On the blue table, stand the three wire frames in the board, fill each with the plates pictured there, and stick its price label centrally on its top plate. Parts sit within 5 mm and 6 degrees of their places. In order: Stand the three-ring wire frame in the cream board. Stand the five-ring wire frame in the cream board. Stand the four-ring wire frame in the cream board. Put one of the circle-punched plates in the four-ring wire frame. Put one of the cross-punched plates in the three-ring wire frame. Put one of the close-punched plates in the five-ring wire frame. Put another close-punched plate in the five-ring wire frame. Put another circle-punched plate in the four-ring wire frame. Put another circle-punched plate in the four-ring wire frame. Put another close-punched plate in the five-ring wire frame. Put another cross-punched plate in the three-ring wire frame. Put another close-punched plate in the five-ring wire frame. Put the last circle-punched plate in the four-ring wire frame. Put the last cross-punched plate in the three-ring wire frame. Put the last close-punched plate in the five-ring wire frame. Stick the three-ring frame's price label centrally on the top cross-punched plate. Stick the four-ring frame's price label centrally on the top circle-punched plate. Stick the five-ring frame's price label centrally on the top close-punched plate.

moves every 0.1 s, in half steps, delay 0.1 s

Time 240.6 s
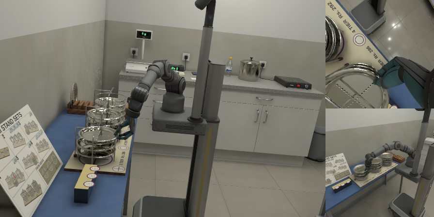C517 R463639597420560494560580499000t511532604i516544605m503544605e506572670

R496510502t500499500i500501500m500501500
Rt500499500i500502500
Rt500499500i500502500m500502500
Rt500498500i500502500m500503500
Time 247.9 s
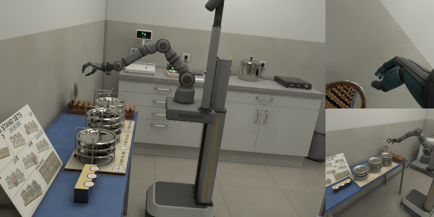C517 R389607768431572500428431499015t512525605i517553606m503553605e508553778

R476530501
R453562498
R435586496
R435586496
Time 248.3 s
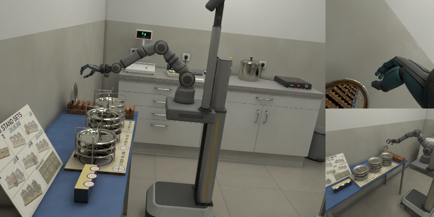C517 R385612768431572500428431499015t512525605i517553606m503553605e505556778

R445570496
R455554497
R466540500
R472530501t501504500i500496500m500498500
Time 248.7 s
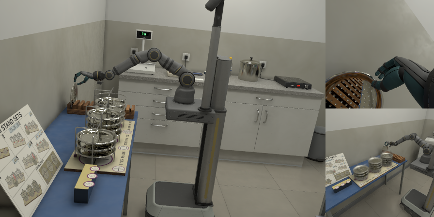C517 R376624768431572500428431499015t512525605i517553606m503553605e496568777

R482518502t501506500i500494500m500495500
R488510501t500506500i500494500
Rt500506500i500494500m500495500
Rt500505500i500494500m500495500
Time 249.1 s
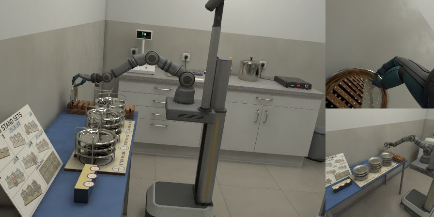C517 R373627768431572500428431499005t513531605i517547606m503548605e493574777

Rt500506499i500497499m500495500
Rt500503499i500495499m501500500
Rt501510497i500491497m501499499
Rt502517493i499488495m501498498
R500494502t502521491i498486494m500495497
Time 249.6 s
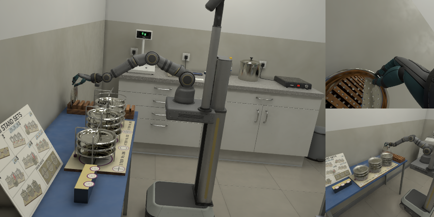C517 R373627768431572500428431499001t513532605i518545606m504545605e493574777

R500482502
R500460500t503519492
R500436500
R502418500
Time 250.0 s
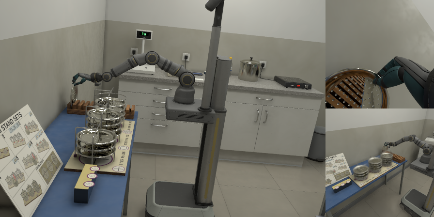C517 R373625768431572500428431499000t511533605i514544606m503544604e493573777

R500408502
R508410499502498498500
R518418496505496493500i503486494m500497499
R531430488510492487500
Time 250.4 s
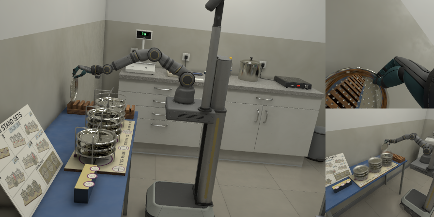C517 R373612768431572500428431499000t512533605i514544606m503544604e497567776

R542440483514490480500
R552452478517488476500t502519492i497491496
R563460474519486474500
R571470473521484471500
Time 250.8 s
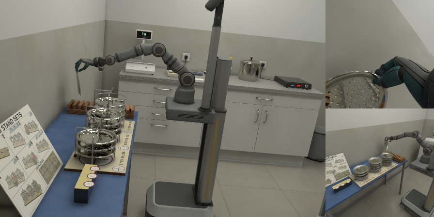C517 R379602765437578501422438491000t513532605i521542605m503546605e503558775

R581476470522482469500
R587484467522480467500t502519492i497489496
R594488465524478467500
R600494462524476467500
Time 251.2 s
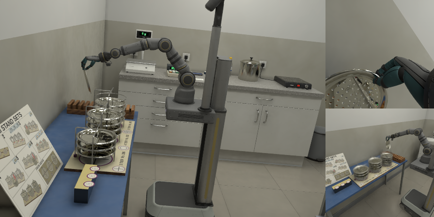C517 R391598761450586506415453477000t513533605i518544606m503545605e512550774

R608498459526472467500t503519492i500487494
R614502456528470466500
R617504454528466466500
R623508451530462466500i497490496
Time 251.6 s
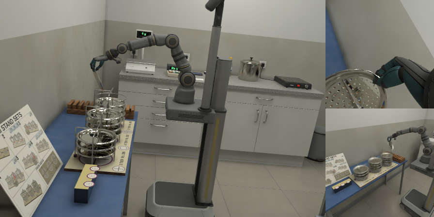C517 R408598754465593513413472459000t513532605i520543606m503545605e522543774

R627512449530458466500
R630516444532454468500
R634518442533450470500
R640520437535446472500
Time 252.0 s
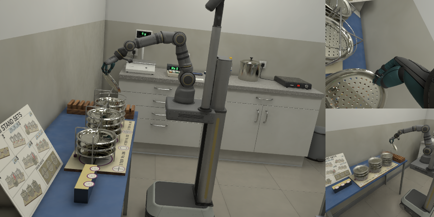C517 R429600747477595523421496438000t513533605i519544606m503545605e532539774

R643522435535440474500t503520492i497488495
R645526432537434475500
R647530432538428477500
R649534436540422479500
